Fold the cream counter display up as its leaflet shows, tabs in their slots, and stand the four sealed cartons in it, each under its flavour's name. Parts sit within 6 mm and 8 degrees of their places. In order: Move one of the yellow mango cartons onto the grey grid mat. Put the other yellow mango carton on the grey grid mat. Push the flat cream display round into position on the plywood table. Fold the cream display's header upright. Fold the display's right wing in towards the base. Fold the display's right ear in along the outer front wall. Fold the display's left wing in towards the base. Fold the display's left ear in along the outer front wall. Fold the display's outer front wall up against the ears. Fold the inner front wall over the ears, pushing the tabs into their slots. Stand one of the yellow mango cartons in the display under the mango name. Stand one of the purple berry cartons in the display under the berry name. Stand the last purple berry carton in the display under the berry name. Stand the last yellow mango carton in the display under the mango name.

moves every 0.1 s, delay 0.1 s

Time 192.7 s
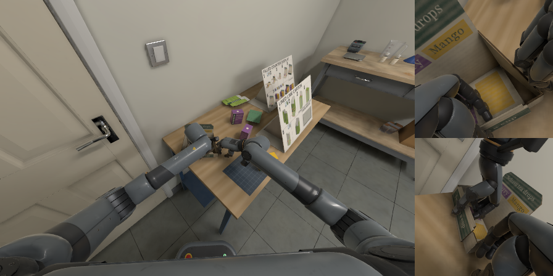C548 R518653357479597516422474557021t517525624i524557622m506568624r486568621e595606264 L489654359503596473512473404004t513472624i524447621m506455563r486457557e430608280

Ri502524504
Ri502526503
Ri502527503
Ri503528502
R490502500i503529502
Ri503529501
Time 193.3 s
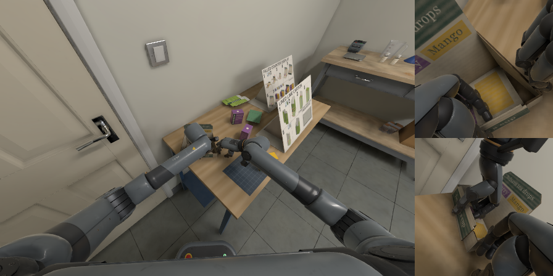C548 R518653357479597516422474557023t517525624i525562624m506568624r486568621e595606264 L488654360502596474512473404004t512472624i524447621m506455563r486457557e430608280

Ri503528501 Lt504491498i500498501
Ri503528500 Lt501497500i500499501
L506509498t500501500i500499500
Lt500501500i500498501
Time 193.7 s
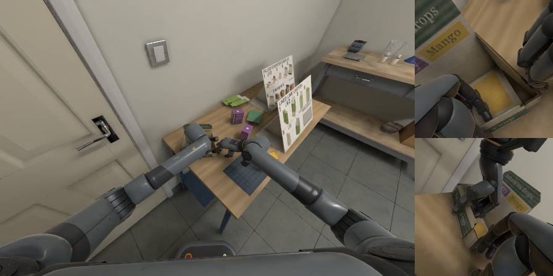C548 R518653357479597515422474557026t517525624i526569625m506568624r486568621e595606263 L488655359502596473512473404005t512473624i524448620m506455563r486457557e430608280

hold
R493499500500500500500i501516499
Ri501511500 Lt502497500i500495503
Ri501508500 Lt503496499i501494503
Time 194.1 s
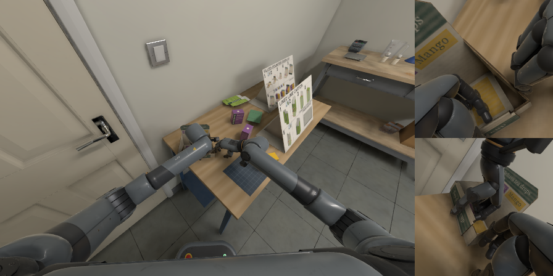C548 R517654357479597515422474557031t517525624i526579625m506568624r486568621e594607263 L489655359503596473511473404008t510477624i524450619m506455563r486457557e431608279

Ri500505500 Lt503495499i501493503
R495499500i500503500 Li501492504
Ri500502500 Lt503494500i501491505
Ri500501500 Lt506492499i501482507m500502512r500502510
Ri500500501 Lt506489499i501488506m500502510r500502509
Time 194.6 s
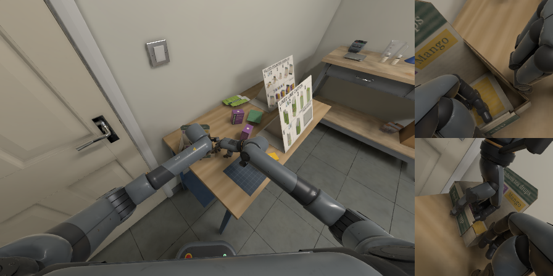C548 R517654357479597515422474557030t517525624i526576625m506568624r486568621e594607263 L489655359503596473511473404007t512476624i524450619m506455563r486458557e431608279

Ri500499500 Lt505488498i501491504m500501505r500501504
Ri500498500 Lt504491498i501490504m500500497r500500497
Ri500498499 L502508499t503493499i501489505m500500497r500500497
Ri500498500 L502511499t503494499i501488505m500499498
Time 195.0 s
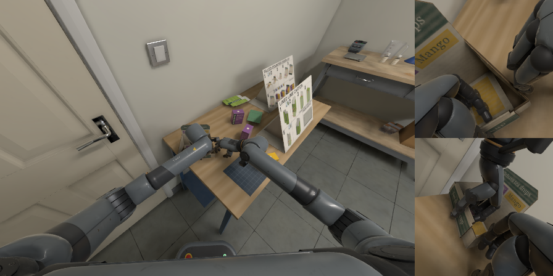C548 R517653357479597515422474557028t517525624i526572625m506568624r486568621e594607263 L490655359503596473511473404006t514475624i524449619m506457570r487459562e431608279

Ri500498500 L502513499t503491499i501490505
Ri500498500 L502514499r500499499
L502515498m500500499
Lt503491498i501488505
Lt503492499i501487506
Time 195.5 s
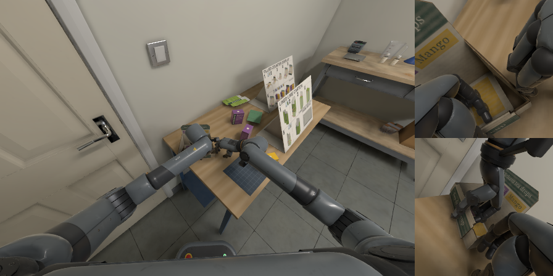C548 R516653357479597515422474557026t517525624i525568625m506568624r486568621e594607264 L490656360503596474511474404007t514476624i524450618m506456568r487459561e431609280

Li501486506m500500501r500500501
Ri500500499 Lt503490498i501488505
Lt504487498i501490505m500500499r500500499
Lm500500497r500500497
Li501491505
R498502502i500501501 Lm500500497r500499497
R495502501 Lm500499498
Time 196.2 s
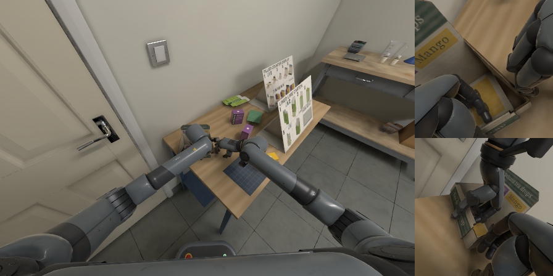C548 R516653357479597515422474557025t517525624i525567624m506568624r486568621e594607264 L490656360503596474511474404007t514476624i524450618m506456566r487458559e431609280

R494502501i500502501
R493502501i500504501
R492502500
R491503499i501507501
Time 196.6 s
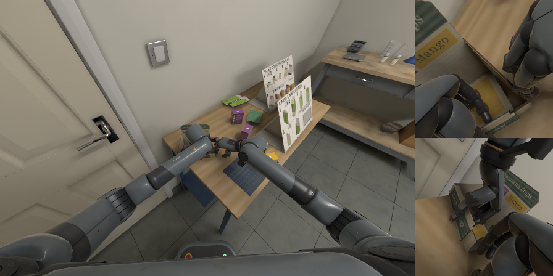C548 R515653358479597516422474557023t517525624i525563624m506568624r486568621e593608264 L489656360503596474511474404007t514476624i524450618m506455564r486458557e431609280

R489503499i501510501
R500501502500500500500i501512502
Ri501514503
Ri501514502
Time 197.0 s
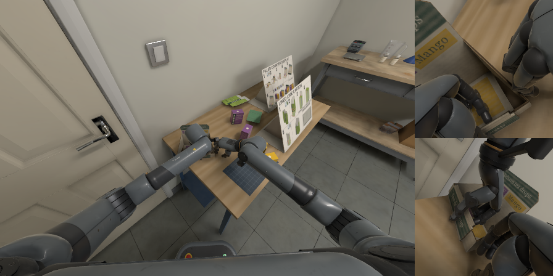C548 R515653358479596516423474558024t517526624i525565624m506568624r486568621e593608264 L489656360503596474511474404007t514476624i524450618m506455564r486458557e431609280

hold
Ri501511501
R496501502i501511501
Ri501512501
R499501503
R502502505
